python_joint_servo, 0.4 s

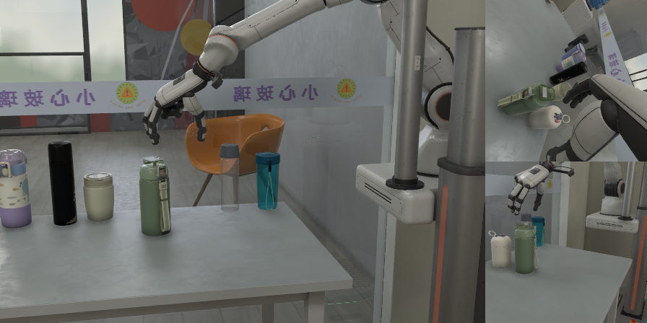R joints -75 26 92 -37 31 2, 298 671 265, 34 -7 -94, 16 99 -1, 105, tips 21 3 177, 34 129 178, 9 130 178, -14 58 94, -31 55 85. Torso joints 520. Camera -1276 776 541, 96 -18 -22, -18 -98 0
arm.servo_j([-1.308, 0.446, 1.598, -0.643, 0.534, 0.027])
arm.gripper.move(0.105)
arm.move_thumb(0.021, 0.003, 0.177)
arm.move_index(0.034, 0.129, 0.178)
arm.move_middle(0.009, 0.130, 0.178)
arm.move_ring(-0.014, 0.058, 0.094)
arm.move_little(-0.031, 0.055, 0.085)
torso.move(0.520)

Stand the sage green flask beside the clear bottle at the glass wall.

arm.servo_j([-1.367, 0.563, 1.422, -0.491, 0.556, -0.185])
arm.gripper.move(0.106)
arm.move_index(0.034, 0.130, 0.178)
arm.move_ring(-0.014, 0.058, 0.093)
arm.move_little(-0.030, 0.055, 0.085)
